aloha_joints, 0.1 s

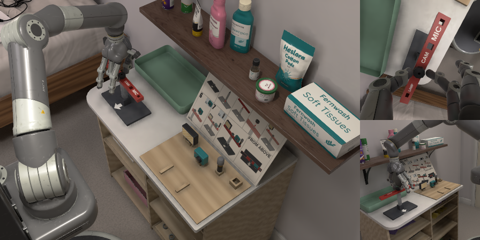R joints -72 52 -45 82 18 74 158, 519 444 185, 0 0 -100, -93 -36 0, 30, tips 0 -29 175, 30 95 176, 0 25 177, -30 96 176. Torso joints 715. Camera 8 -733 1371, 36 54 -76, 83 -56 0
[-1.253, 0.908, -0.782, 1.423, 0.317, 1.287, 2.765, 0.20, 0.000, -0.029, 0.175, 0.030, 0.095, 0.176, 0.000, 0.025, 0.177, -0.030, 0.096, 0.176, 0.715]

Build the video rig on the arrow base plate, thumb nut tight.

[-1.206, 0.872, -0.696, 1.420, 0.245, 1.256, 2.482, 0.22, 0.000, -0.029, 0.175, 0.030, 0.096, 0.176, 0.000, 0.026, 0.177, -0.030, 0.096, 0.176, 0.714]
